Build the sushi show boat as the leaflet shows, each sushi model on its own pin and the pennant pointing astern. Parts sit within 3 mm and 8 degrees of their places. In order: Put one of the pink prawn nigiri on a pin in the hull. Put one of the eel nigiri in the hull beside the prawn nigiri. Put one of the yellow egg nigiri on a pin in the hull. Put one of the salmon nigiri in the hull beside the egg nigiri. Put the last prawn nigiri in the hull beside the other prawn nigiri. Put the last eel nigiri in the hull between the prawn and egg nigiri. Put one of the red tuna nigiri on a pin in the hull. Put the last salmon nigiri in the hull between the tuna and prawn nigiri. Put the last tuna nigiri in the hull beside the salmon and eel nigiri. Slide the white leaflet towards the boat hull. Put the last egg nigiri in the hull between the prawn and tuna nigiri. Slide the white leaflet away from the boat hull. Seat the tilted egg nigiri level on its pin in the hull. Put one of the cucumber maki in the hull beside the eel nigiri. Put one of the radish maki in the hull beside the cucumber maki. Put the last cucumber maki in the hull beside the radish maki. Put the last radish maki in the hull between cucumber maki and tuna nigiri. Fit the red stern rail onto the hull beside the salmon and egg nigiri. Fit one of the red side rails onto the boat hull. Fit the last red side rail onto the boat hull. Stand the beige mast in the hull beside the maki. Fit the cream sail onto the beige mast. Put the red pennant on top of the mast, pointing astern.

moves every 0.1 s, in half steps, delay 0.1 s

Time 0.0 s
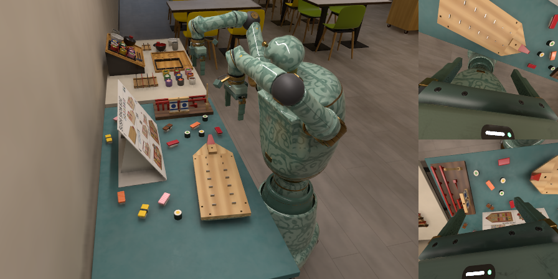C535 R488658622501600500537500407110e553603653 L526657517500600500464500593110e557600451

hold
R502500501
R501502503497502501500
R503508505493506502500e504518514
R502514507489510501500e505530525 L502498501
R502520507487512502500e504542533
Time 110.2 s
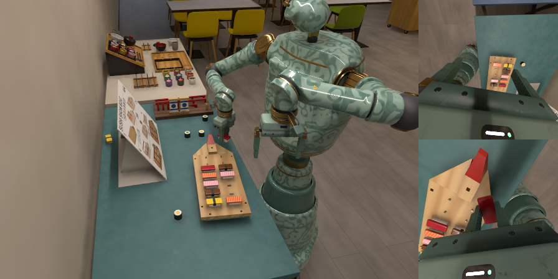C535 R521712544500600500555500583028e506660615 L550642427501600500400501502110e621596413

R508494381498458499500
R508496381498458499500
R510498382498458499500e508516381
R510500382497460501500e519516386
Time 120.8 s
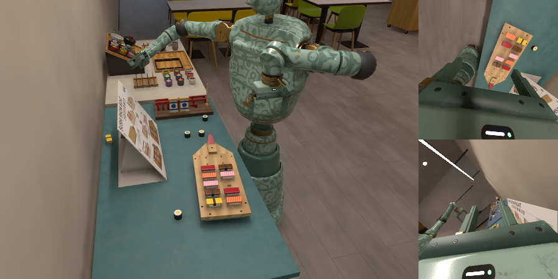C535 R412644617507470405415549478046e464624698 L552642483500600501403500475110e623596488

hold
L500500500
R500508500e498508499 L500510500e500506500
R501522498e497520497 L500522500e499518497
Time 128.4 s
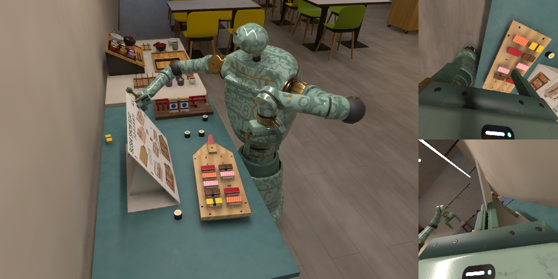C535 R417684573507470405416550477003e454677682 L552679483500600501403501475110e623633482

hold
R500500500500500500500
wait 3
R500500500500500500537
R500500500501502503500
R502502501500502506500
R501500503500502506500
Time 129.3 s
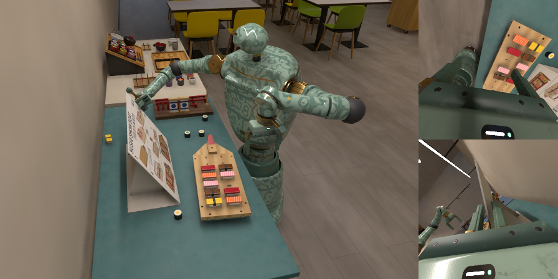C535 R417684573507470405416549478040e454677682 L551679483500600501403501475110e623633482

hold
hold
hold
R501502504
R500504513
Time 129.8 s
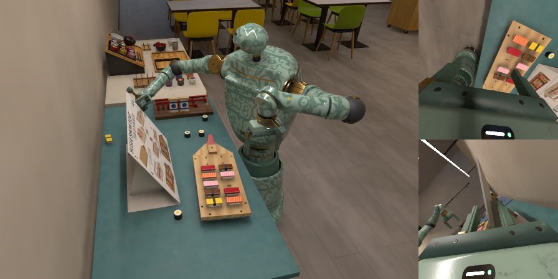C535 R417684573507470405415548479040e454677682 L551679483500600501403501475110e623633482

R500506527
R497510541
R498514552
R497518562
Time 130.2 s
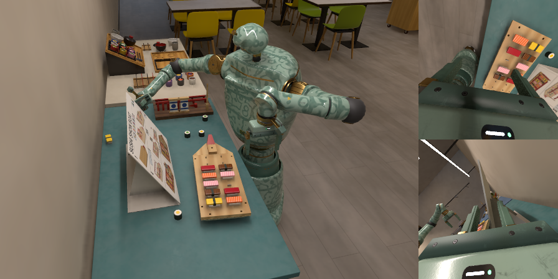C535 R417686578507470405415548479040e455675685 L551679483500600501403501475110e623633482

R480512548502506501500
R456502520506518502500
R427492498513532504500
R401486494520544504500
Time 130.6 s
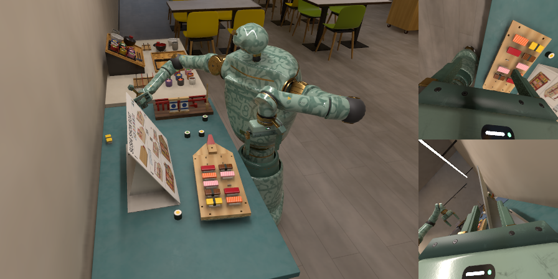C535 R410688587499473404413548488040e456669688 L551679483500600501403501475110e623633482

R390484497526550504500
R389490498530550503500
R397500501533550502500
R405510501536548499510
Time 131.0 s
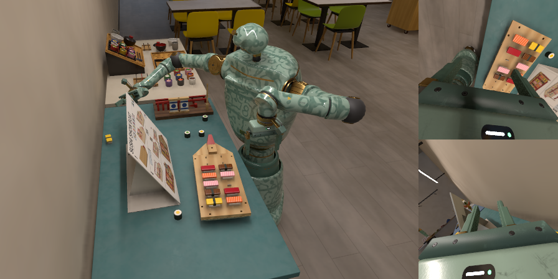C535 R388686586467491406414544526040e454668687 L551679483500600501403501475110e623633482

R423522499540540494500
R439530500538532491500
R450536499537528491509
R459550497542526486500e475490465
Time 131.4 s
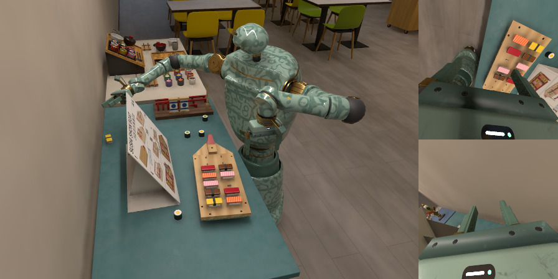C535 R374690585446513417425536555050e452667684 L551679483500600501403501475110e623633482

R470564495548524480510e474500456
R486578491550518474500e474510450
R494580492549516471509e469510438
R502584492548514469500e471510432
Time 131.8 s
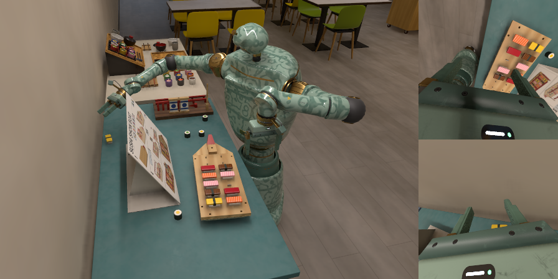C535 R367703583437545436439522576069e447667675 L551679483500600500403500475110e623633482

R506584494546514466500e472508424
R511584497543514463500
R513576500539514462500
R512558502531512468500
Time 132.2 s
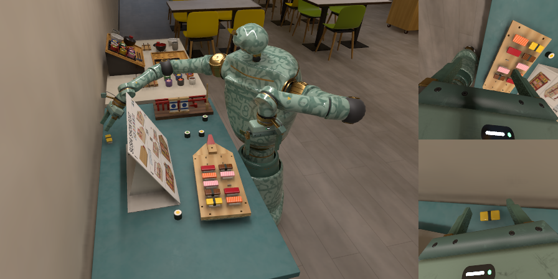C535 R368723581449579466451506587078e440669655 L551679483500600500403501475110e623633482

R510538501522510478500
R508518502512506487500
R503506503
hold
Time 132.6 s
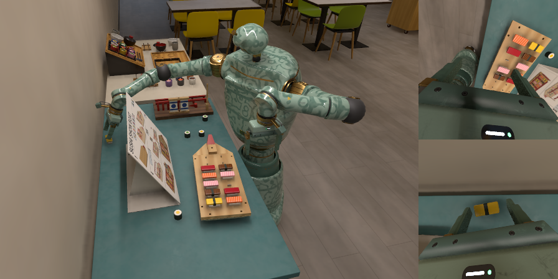C535 R369730581459589481456499590078e439670647 L551679483500600501403501475110e623633482

hold
R502516492500504500500
R507532485499504497500
R506534487
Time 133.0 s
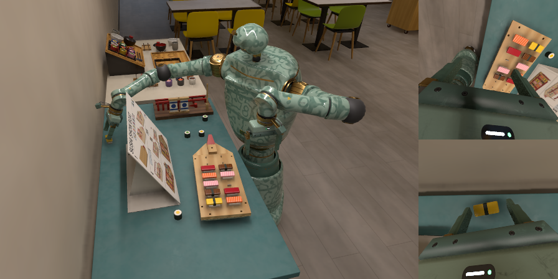C535 R370732580459590482458500591078e439671645 L552679483500600501403501475110e623633482

R501526498500502500500
hold
R502504501
hold
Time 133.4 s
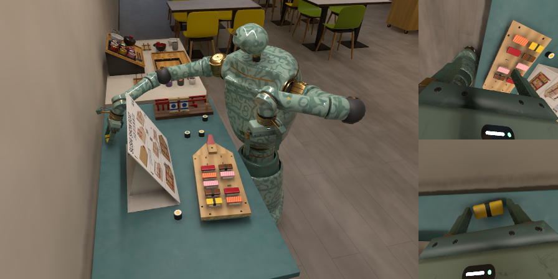C535 R370737579460590482459500591078e439673644 L551679483500600501403501475110e623633482

R502500501500500500478
R499498502
hold
hold
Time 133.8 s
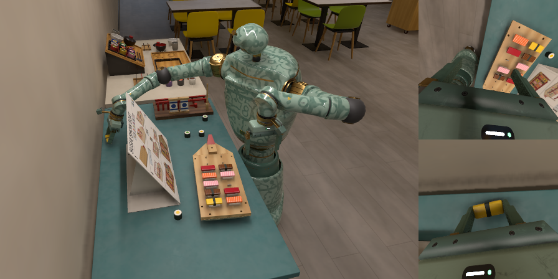C535 R370737579460590482459500591061e439673644 L551679483500600501403501475110e623633482

hold
R502498501500500500494
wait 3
R500476500
R500448500
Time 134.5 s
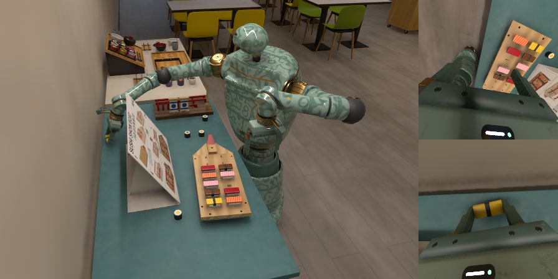C535 R370736579460590482459500591061e439672644 L551679483500600501403501475110e623633482

R500414500
R503390499498498499500
R502378492498496499500
R501376484500492500500
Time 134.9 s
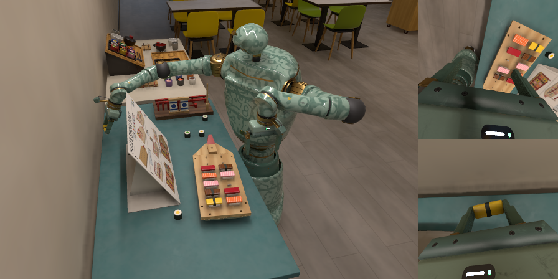C535 R370718579460590481458500591061e438666646 L551679483500600501403501475110e623633482

R506376475501490498500
R513378471501488498500
R524384465500486500500
R532388460500486500500
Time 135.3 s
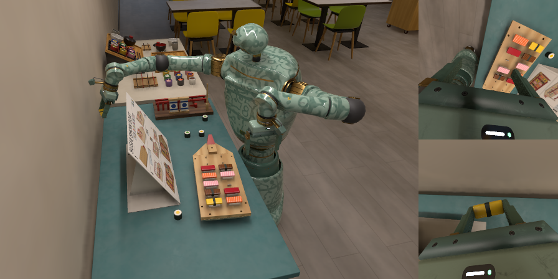C535 R373689573462590478450500587061e437652643 L551679483500600501403501475110e623633482

R543392451498484499500
R554400444498482499500
R567414440500480500500
R577424436500480500500
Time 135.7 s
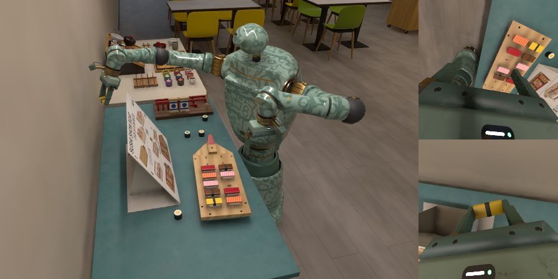C535 R384668562465590473439500580061e438642637 L551679483500600501403501475110e623633482

R587438431500478500500
R593450427498478499500
R599466426498476499500
R601476427501476498500
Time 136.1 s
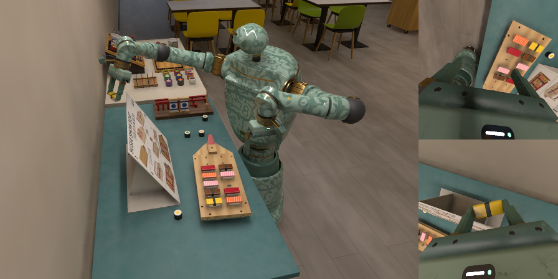C535 R400658549468589469429500571061e440637632 L551679483500600501403501475110e623633482

R602486430501476498500
R604496430500476500500
R606506431498476499500
R605510433498474499500
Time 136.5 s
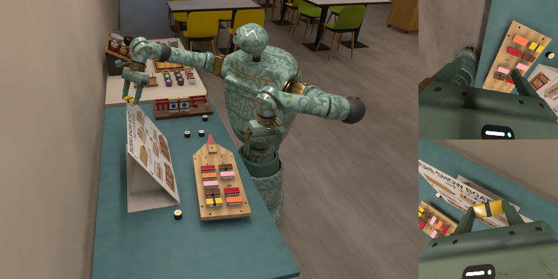C535 R425657533475590463417500555061e442635621 L551679483500600501403501475110e623633482

R605516433500474500500
R605520435500474500500
R607528435500474500500
R606532437498474499500
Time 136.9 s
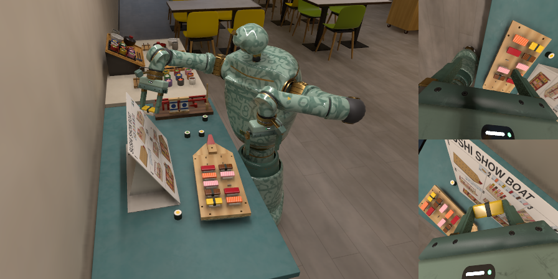C535 R448662519482590460408499538061e446636610 L551679483500600501403501475110e623633482

R603536440498476499500
R602540442498476499500
R602544442500476500500
R602546444500478500500
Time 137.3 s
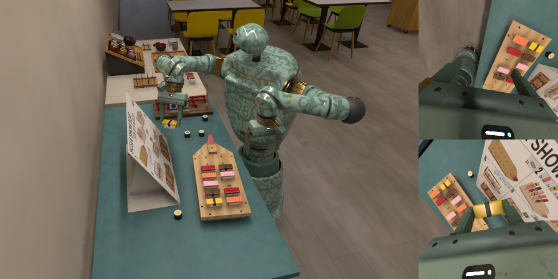C535 R470670507490590457402499521061e452640597 L551679483500600501403501475110e623633482

R601550446500478500500
R600554450498478499500
R599560452498480499500
R599564454500482500500
